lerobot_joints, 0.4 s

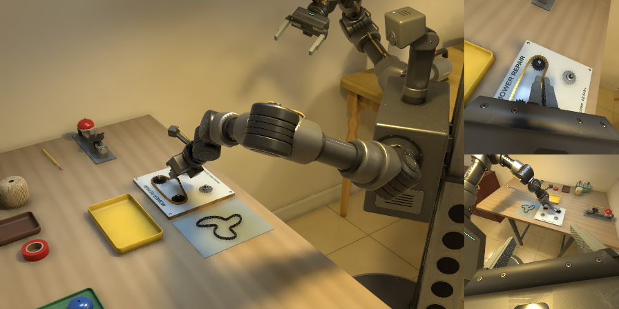R joints 116 52 -53 119 -63 30 -74, 420 -145 1142, 29 83 -48, 95 -20 23, 110. L joints -49 140 40 107 -27 -4 -49, 653 259 860, 62 -29 -73, -43 -90 0, 4. Torso joints 491. Base. Camera 56 1425 1649, 30 -82 -49, -94 -34 -1
{"right_j1.pos": 115.6, "right_j2.pos": 52.4, "right_j3.pos": -52.6, "right_j4.pos": 119.3, "right_j5.pos": -63.3, "right_j6.pos": 29.9, "right_j7.pos": -74.2, "right_grip.pos": 100, "left_j1.pos": -48.6, "left_j2.pos": 140.4, "left_j3.pos": 40.4, "left_j4.pos": 107.2, "left_j5.pos": -27.2, "left_j6.pos": -3.9, "left_j7.pos": -49.2, "left_grip.pos": 4, "t1.pos": 490.6, "forward.pos": 0.0, "left.pos": 0.0, "turn_left.pos": 0.0}

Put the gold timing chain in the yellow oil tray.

{"right_j1.pos": 115.7, "right_j2.pos": 52.3, "right_j3.pos": -52.6, "right_j4.pos": 119.2, "right_j5.pos": -63.4, "right_j6.pos": 30.0, "right_j7.pos": -74.2, "right_grip.pos": 100, "left_j1.pos": -42.9, "left_j2.pos": 140.5, "left_j3.pos": 41.3, "left_j4.pos": 98.9, "left_j5.pos": -31.1, "left_j6.pos": 8.0, "left_j7.pos": -51.2, "left_grip.pos": 0, "t1.pos": 490.0, "forward.pos": 0.1, "left.pos": 0.0, "turn_left.pos": 0.0}
